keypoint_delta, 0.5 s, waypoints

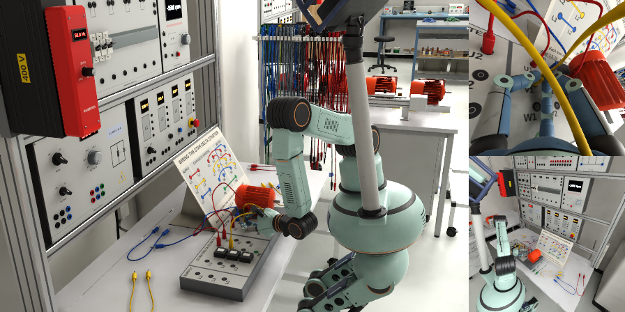R 21 807 1461, -66 31 68, 67 -16 72, 4, tips 0 -20 145, 6 0 146, -3 2 146. Base. Camera 881, -1 36 93, 100 3 0

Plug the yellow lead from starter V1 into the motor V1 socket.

R499500500496503495504501504t500485498i502504500m495503500 B500500500
